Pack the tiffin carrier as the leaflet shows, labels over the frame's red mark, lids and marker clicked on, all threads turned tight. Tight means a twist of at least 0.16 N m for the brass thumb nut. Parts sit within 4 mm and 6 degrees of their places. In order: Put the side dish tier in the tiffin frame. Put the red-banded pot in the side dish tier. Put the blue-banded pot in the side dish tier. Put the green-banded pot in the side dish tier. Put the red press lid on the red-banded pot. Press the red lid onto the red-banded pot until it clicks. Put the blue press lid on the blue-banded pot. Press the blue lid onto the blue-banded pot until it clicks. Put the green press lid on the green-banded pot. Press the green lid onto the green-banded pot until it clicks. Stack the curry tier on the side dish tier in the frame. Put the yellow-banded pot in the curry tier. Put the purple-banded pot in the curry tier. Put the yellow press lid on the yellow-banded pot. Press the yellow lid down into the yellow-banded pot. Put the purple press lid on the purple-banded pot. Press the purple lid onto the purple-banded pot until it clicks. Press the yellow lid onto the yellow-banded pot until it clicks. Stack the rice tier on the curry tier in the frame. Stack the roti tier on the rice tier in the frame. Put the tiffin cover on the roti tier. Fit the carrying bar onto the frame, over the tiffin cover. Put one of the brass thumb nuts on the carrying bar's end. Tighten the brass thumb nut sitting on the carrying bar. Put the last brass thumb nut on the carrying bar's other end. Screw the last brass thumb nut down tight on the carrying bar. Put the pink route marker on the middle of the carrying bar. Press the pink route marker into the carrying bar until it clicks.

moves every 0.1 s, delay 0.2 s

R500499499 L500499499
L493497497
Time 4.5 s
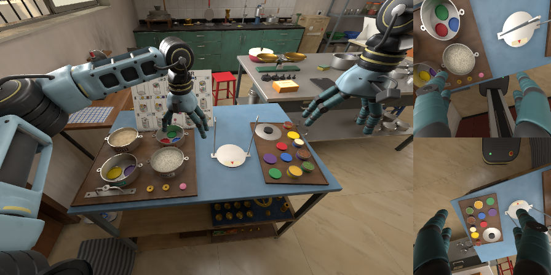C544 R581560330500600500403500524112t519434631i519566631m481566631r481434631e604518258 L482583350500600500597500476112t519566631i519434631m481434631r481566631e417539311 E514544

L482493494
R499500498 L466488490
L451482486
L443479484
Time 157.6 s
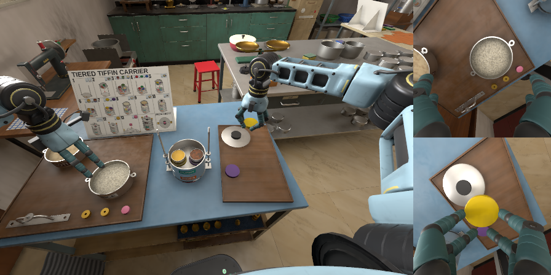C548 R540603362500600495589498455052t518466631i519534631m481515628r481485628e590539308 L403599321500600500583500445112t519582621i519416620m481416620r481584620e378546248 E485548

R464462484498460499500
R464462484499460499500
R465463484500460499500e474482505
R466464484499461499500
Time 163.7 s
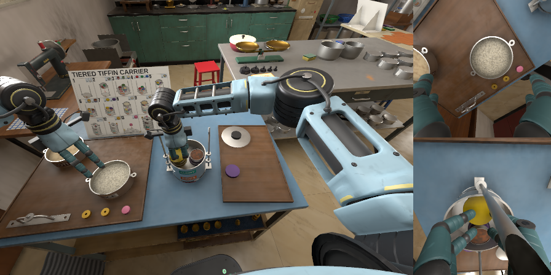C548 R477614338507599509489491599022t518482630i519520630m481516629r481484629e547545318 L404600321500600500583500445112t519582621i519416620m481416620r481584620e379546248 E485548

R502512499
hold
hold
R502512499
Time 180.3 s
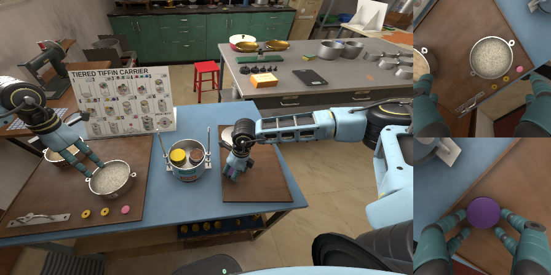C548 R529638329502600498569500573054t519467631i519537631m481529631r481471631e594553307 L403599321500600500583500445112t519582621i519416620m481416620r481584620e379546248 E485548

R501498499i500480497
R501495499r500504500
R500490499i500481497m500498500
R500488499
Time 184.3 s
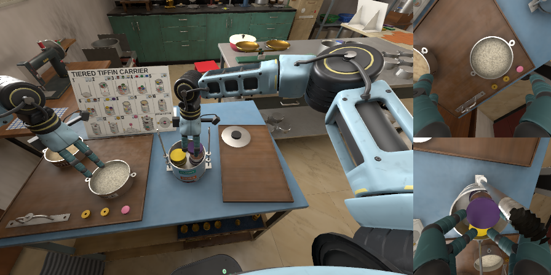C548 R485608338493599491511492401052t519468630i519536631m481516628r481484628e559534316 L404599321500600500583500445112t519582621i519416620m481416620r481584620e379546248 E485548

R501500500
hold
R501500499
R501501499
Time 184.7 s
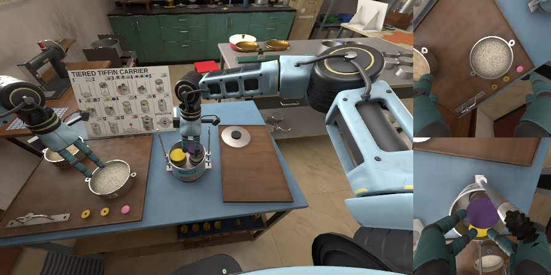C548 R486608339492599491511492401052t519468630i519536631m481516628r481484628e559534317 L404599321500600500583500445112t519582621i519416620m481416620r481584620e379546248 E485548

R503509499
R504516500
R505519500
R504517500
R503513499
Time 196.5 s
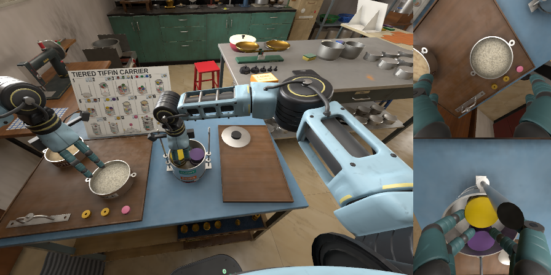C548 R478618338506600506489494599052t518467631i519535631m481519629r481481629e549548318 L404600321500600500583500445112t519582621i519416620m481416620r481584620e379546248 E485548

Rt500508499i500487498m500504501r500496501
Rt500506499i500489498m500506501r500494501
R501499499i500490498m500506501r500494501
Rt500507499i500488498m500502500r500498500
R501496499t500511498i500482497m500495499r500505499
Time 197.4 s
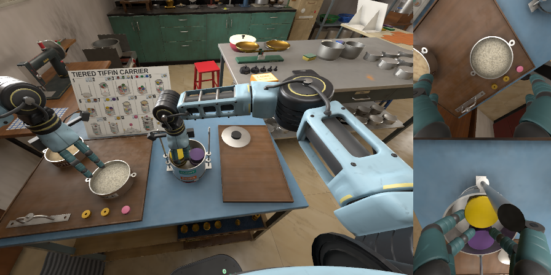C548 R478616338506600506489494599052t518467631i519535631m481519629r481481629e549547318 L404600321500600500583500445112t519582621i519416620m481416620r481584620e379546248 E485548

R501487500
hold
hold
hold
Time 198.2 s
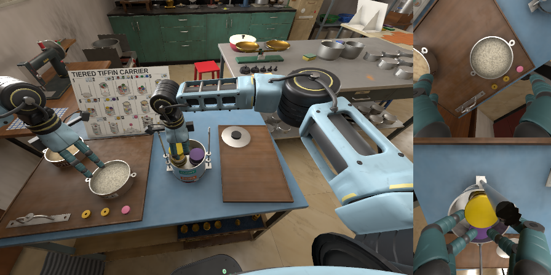C548 R479610338506600506489494599052t518467631i519535631m481516627r481484628e550545318 L404600321500600500583500445112t519582621i519416620m481416620r481584620e379546248 E485548

R502515499
R502511499
R501508499
R501507499
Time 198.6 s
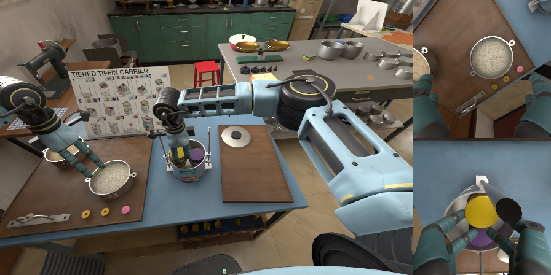C548 R479615338506600506489494599052t518467631i519535631m481516627r481484628e549547318 L404600321500600500583500445112t519582621i519416620m481416620r481584620e379546248 E485548

R501506499
hold
Rr500497502
R501505501
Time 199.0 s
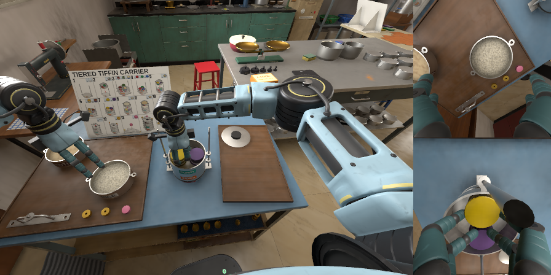C548 R479617338506600506489494599052t518467631i519535631m481516627r481485626e549548319 L404599321500600500583500445112t519582621i519416620m481416620r481584620e379546249 E485548

hold
hold
R502503500
R502501500t500509499i500486498
R501500500t500503500i500495500r500499501
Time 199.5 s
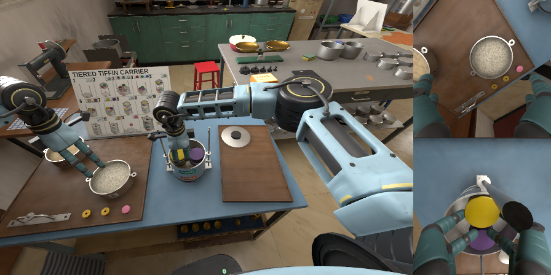C548 R479618338507600506490494599052t518467631i519535631m481516627r481486626e549548319 L403600321500600500583500445112t519582621i519416620m481416620r481584620e379546249 E485548

R501499500t500499500i500501500r500499500
hold
Rt500501500i500499500
hold
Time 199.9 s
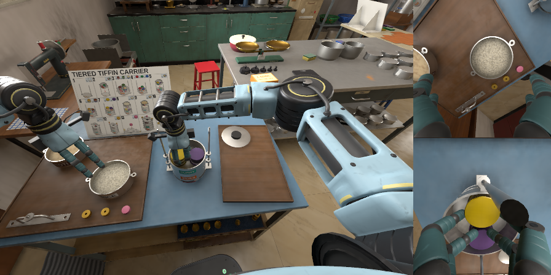C548 R479617338507600506489495599054t518466631i519536631m481516627r481485626e549548318 L404600321500600500583500445112t519582621i519416620m481416620r481584620e379546248 E485548

hold
R501500499
R501502499i500497500
hold
R502503500i500496499
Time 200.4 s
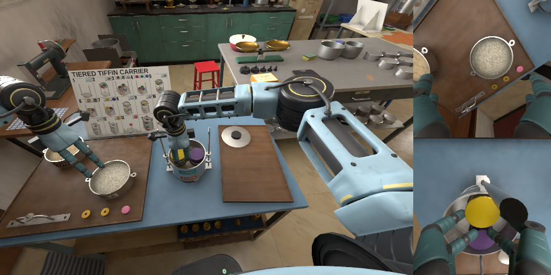C548 R479617338506600506489494599055t518465631i519537631m481516627r481485626e549548318 L404600321500600500583500445112t519582621i519416620m481416620r481584620e379546248 E485548

R502503500t500502499r500499501
R501504500
Ri500496500
Rt500503500m500501500
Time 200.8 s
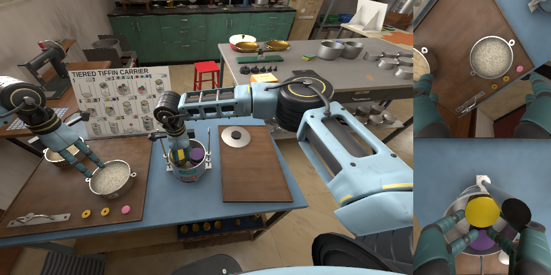C548 R479618338506600506489494599055t518465631i519536631m481516627r481486625e549548319 L404600321500600500583500445112t519582621i519416620m481416620r481584620e379546248 E485548

Rr500498502
Rr500498503
Ri500495500r500497503
R502503500t500496500i500501500m500507501r500488504
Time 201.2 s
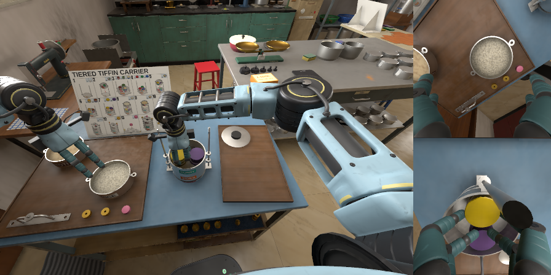C548 R479618338506600506489494599054t518466630i519536631m481516628r481487624e549549319 L404600321500600500583500445112t519582621i519416620m481416620r481584620e379546249 E485548

R502502500t500492500i500505500m500518502r500473506
R502500500t500492501i500506500m500519503r500466507
Rt501496500i500504500m500515502r500463505
R502500500t501502500i500499500r500476502
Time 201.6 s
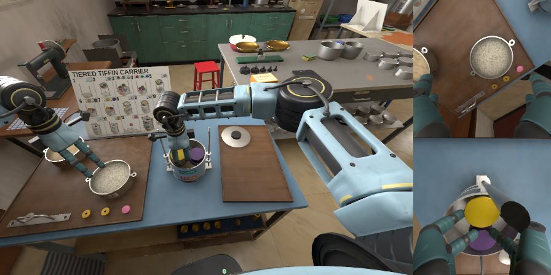C548 R479618338506600506489494599059t518462631i519537631m481523629r481484625e549548319 L404600321500600500583500445112t519582621i519416620m481416620r481584620e379546249 E485548

Rt500503500i500498500m500505501r500498500
Rr500508500
Rr500509500
hold
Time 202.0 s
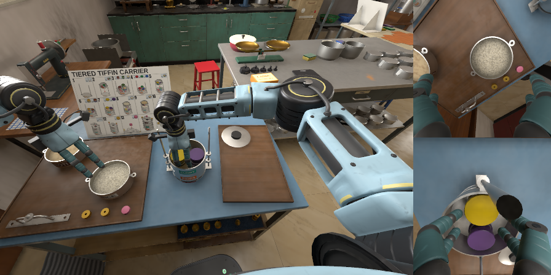C548 R479618338506600506489494599065t519460631i519540631m481537631r481451631e549548318 L404600321500600500583500445112t519582621i519416620m481416620r481584620e379546248 E485548

hold
R501495499
R501491499
R501488499
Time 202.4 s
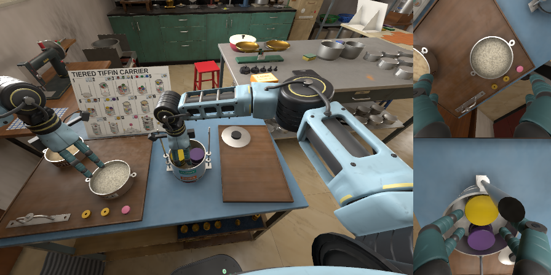C548 R479618338506600506489494599062t518461631i519539631m481539631r481460631e549548318 L404600321500600500583500445112t519582621i519416620m481416620r481584620e379546248 E485548

R501490499t500506500i500494500m500494500r500506500
R500494499501500499500t500512500i500488500m500488500r500512500
R499498499502499498500t500512500i500488500m500488500r500512500
Rt500512500i500488500m500488500r500512500
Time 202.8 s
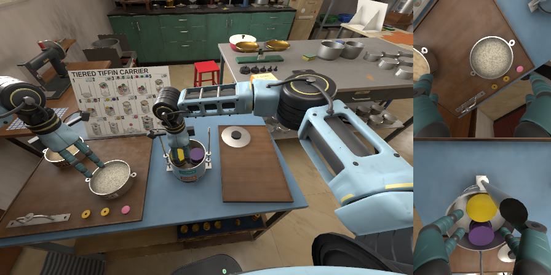C548 R479614338506600506489494599060t518462631i519538631m481538631r481461631e550547318 L404600321500600500583500445112t519582621i519416620m481416620r481584620e379546248 E485548

R500501498t500502500i500495500m500495500r500505500
R501501498501500500500t500504499i500493499m500493499r500507499
Rt500504500i500495500m500495500r500505500
R501501499t500505500i500495500r500505500
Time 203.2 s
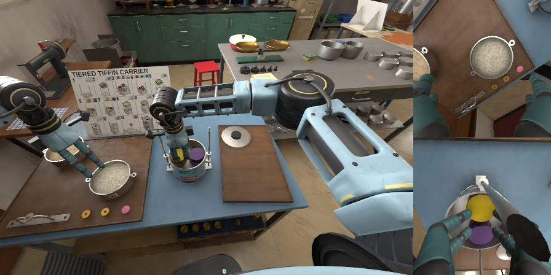C548 R478614338508599508488493599033t518476631i519525631m481525631r481474631e548546318 L404600321500600500583500445112t519582621i519416620m481416620r481584620e379546248 E485548

R501502500t500502499i500496499m500496499r500503499
R501504500t500506498i500490497m500490497r500509497
R501506499t500501500i500499500m500499500r500501500
R501508499i500502501m500502501r500499501
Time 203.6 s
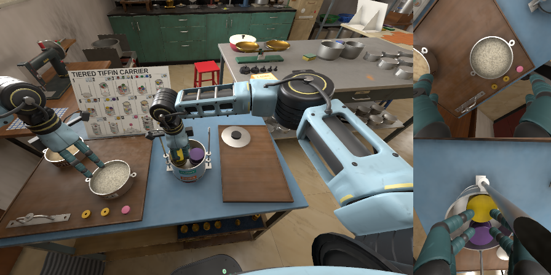C548 R478615338508599509489492599024t518480631i519520631m481520631r481479631e548547318 L404600321500600500583500445112t519582621i519416620m481416620r481584620e379546248 E485548

R501509499t500498502
Rt501497502
Rt501495503
hold
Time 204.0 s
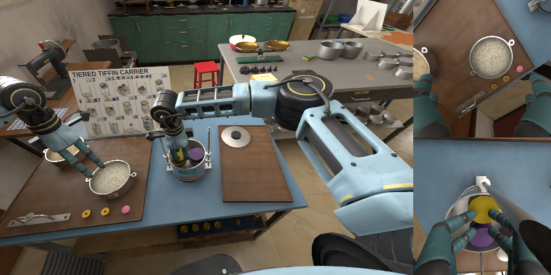C548 R478616338507599509488492599018t518483629i519518630m481518631r481482630e548547319 L403599321500600500583500445112t519582621i519416620m481416620r481584620e379546249 E485548

Rt500493503i500502501
Rt500493503
Rt500492503i500502501
R502510501t500491504
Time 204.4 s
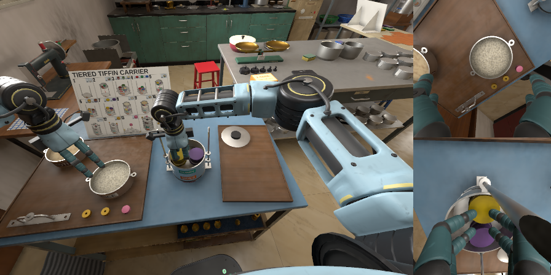C548 R478616338506599508488493599019t518484630i519519631m481519631r481481631e548547319 L403600321500600500583500445112t519582621i519416620m481416620r481584620e379546249 E485548

R502511501i500503501
Rt501490504
Ri500502500
Rt501489504
hold
Rt500488504
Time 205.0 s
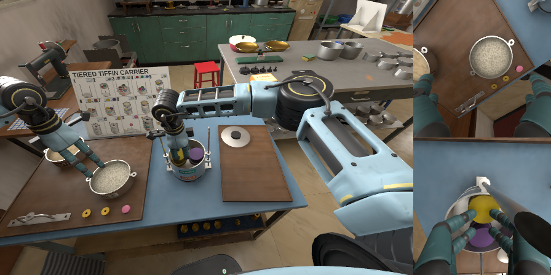C548 R478616339506600508488493599021t519483630i519520631m481519631r481481631e548548319 L403600321500600500583500445112t519582621i519416620m481416620r481584620e379546250 E485548

Ri500499500
R501513499t500488504
R501514499t500487503
hold
Rt500486504
Rt500486504
Rt500485504i500499500
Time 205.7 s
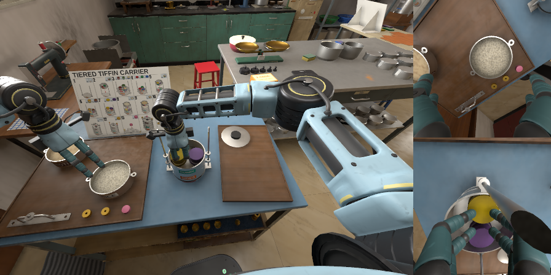C548 R477616339505600508489493599022t519483630i519520631m481519631r481481631e548548319 L403599321500600500583500445112t519582621i519416620m481416620r481584620e378546250 E485548

hold
hold
Rt500485504
Rt500484504
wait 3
Rt500484505
Rt500483505
hold
Ri500501500
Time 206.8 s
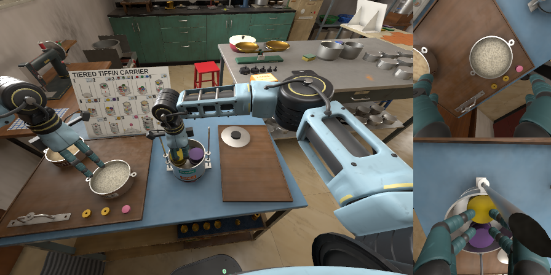C548 R477615339505600508489493599022t519481631i519519631m481519631r481481631e548548319 L403599321500600500583500445112t519582621i519416620m481416620r481584620e379546250 E485548

hold
R503513499t499477502i500508500m500507500r500493500
R503506499t499462498i500523499m500518500r500481500e497496499
R503498499t499458497i500528499m500518500r500482500
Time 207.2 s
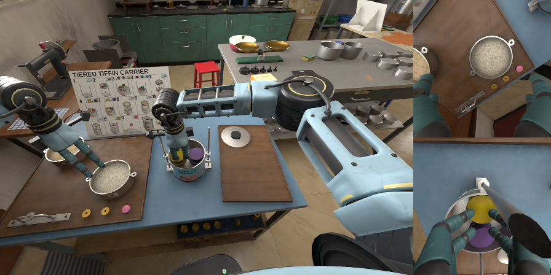C548 R477615339505600507489493599022t519480632i519519631m481520631r481480631e548548319 L403599321500600500583500445112t519582621i519416620m481416620r481584620e379546250 E485548

R502489499t500474496i500522499r500487500
R501477498t501502499i500506500
R501475496t501509500i500498501
R501478497t501512501i500496501
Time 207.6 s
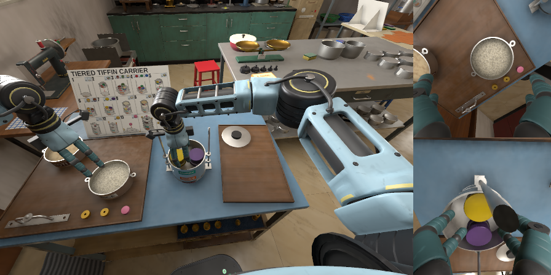C549 R478613338507599508489492599081t518446630i519543630m481537631r481463631e549545317 L404599320500600499583500445112t519582621i519416620m481416620r481584620e379545247 E485548

R501487499t500510501
Ri500498500
hold
Rt500502500
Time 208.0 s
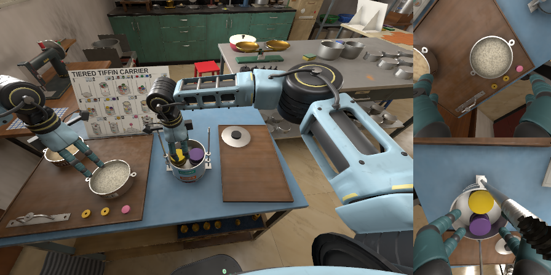C548 R478607338507599509488492599067t519457631i519540631m481538631r481462631e549542318 L404599321500600500583500445112t519582621i519416620m481416620r481584620e379546248 E485548

hold
hold
R501497500 L502501499
R501486500 L507507500
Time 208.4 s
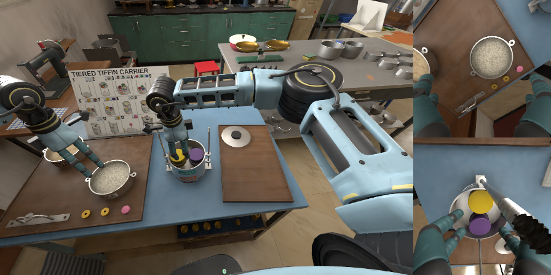C548 R478607338508599509489492599062t519461631i519539631m481538631r481462631e549542318 L404599321500600500583500445112t519582621i519416620m481416620r481584620e379546248 E485548

R502471500 L513514501
R502452499 L519522501
R502438499t500505500i500495500m500495500r500505500 L522526501
R502432499500501500500 L520524501
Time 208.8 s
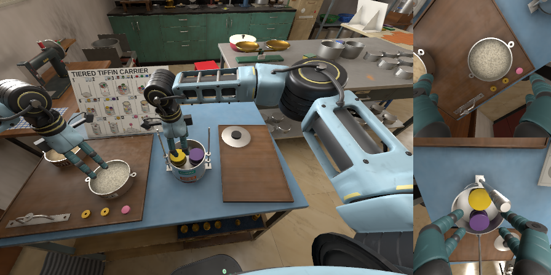C548 R478601338507599509489492599062t519461631i519539631m481538631r481462631e549540317 L406602321500600500583500445112t519582621i519416620m481416620r481584620e379546249 E485548

R503436500499502500500t500505500i500495500m500495500r500505500 L516518501
R511452504499503500500t500502500 L509510500
R521469509499505500500t500506499i500491499m500492499r500508499
R537487517499507501500t500502500i500497500m500497500r500503500 L502501499
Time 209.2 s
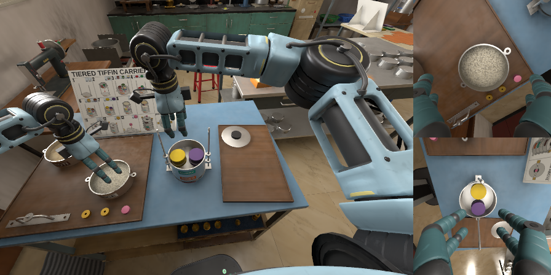C548 R479581338507599509490492599053t519466631i519535631m481534631r481466631e549531315 L412610322500600499583500445112t519582621i519416620m481416620r481584620e380549252 E485548

R551498524499509501500i500500501m500501500r500500501
R560502529498510502500t500498500i500502500m500502500r500498500
R562502530498510501500m500502500e543505497
R554503526499509501500i500501500e535504496
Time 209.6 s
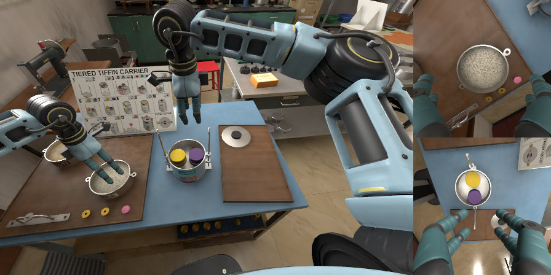C548 R489573343506600507497493600046t519469631i519531631m481530631r481469631e558529315 L413611322500600500583500445112t519582621i519416620m481416620r481584620e381549252 E485548

R546506522499508501500
R545514522499508501500
R551522525499510501500
R558529528499511501500
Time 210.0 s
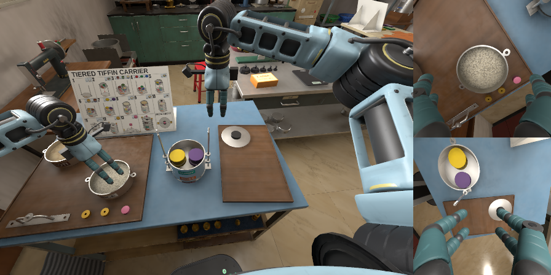C548 R510575354504600504510496599049t519468631i519532631m481532631r481468631e572531314 L413611322500600500583500445112t519582621i519416620m481416620r481584620e380549252 E485548

R562531530499512502500
R564533531499512502500
R564532531499512502500
R561531530499511502500
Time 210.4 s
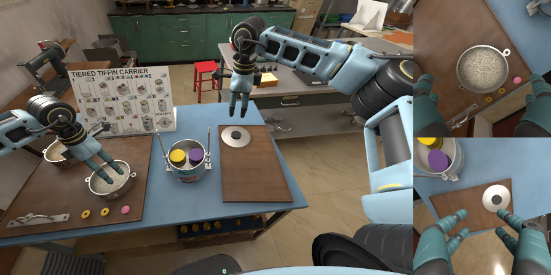C548 R530585364503600502523498597049t519468631i519533631m481532631r481468631e583537311 L413611322500600500583500445112t519582621i519416620m481416620r481584620e380549252 E485548

R557529528500510501500e510511496
R546523522500508501500
R533516516501506500500
R518509508501504500500
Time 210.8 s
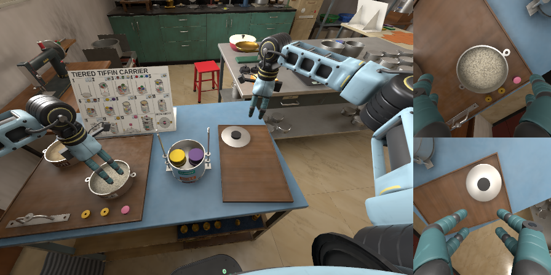C548 R551596374500600499536500593049t519468631i519533631m481532631r481468631e590543309 L412611322500600500583500445112t519582621i519416620m481416620r481584620e380549252 E485548

hold
hold
R500499499
hold
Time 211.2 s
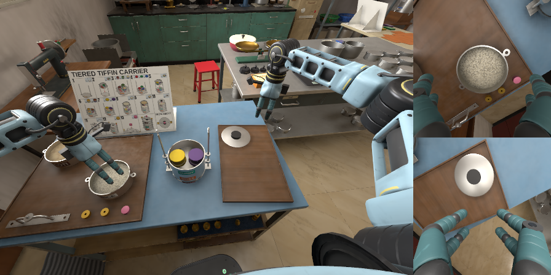C548 R557600378500600500540500592049t519468631i519533631m481532631r481468631e591544308 L413611322500600500583500445112t519582621i519416620m481416620r481584620e380549252 E485548

L500502499
L500514499
L500527498
L499536497
L499538497
